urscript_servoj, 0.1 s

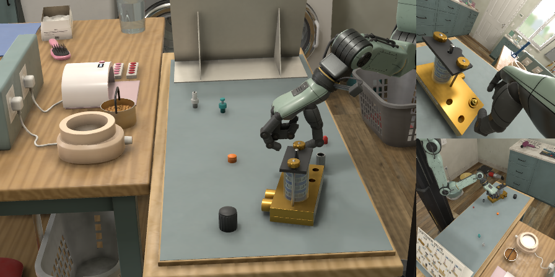R joints -34 -8 120 -27 -84 44, 474 166 87, 4 1 -100, 97 -24 3, 31, tips 21 21 131, 22 90 130, 8 52 89, -13 49 79. Torso joints 793. Base. Camera 1059 1447 808, -26 -86 -44, -95 31 -3
servoj([-0.5917, -0.1312, 2.0886, -0.4796, -1.4646, 0.7738])
rq_move(187)
set_thumb([0.021, 0.021, 0.131])
set_index([0.022, 0.090, 0.130])
set_middle([0.008, 0.052, 0.089])
set_ring([-0.013, 0.049, 0.079])
set_torso([0.793])
set_base([0.000, 0.000, 0.0000])

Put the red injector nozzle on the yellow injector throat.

servoj([-0.4846, -0.1804, 2.1457, -0.3170, -1.3810, 0.5547])
rq_move(190)
set_thumb([0.022, 0.023, 0.129])
set_ring([-0.013, 0.048, 0.080])
